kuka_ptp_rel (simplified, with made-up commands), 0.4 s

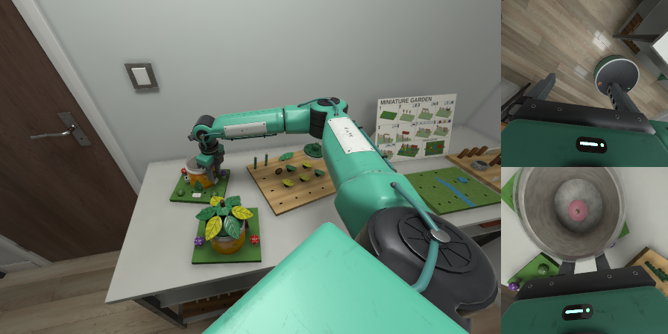R joints 88 45 -98 93 -92 81 -157, 623 -261 76, -1 0 -100, 43 -90 0, 34. L joints 31 115 -18 121 115 -91 21, 358 503 314, 0 0 -100, 0 -100 0, 110. Torso joints 599. Base. Head -38 42. Camera 119 -50 596, 58 -46 -67, -61 -79 0

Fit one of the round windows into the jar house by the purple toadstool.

R: PTP_REL {A1 -0.66, A2 -0.10, A3 -0.22, A4 -0.21, A5 -0.47, A6 -0.65, A7 -0.02}
R: GRIP(23.6)
L: PTP_REL {A1 -0.08, A2 -0.03, A3 0.08, A4 -0.03, A5 -0.01, A6 -0.02, A7 0.02}
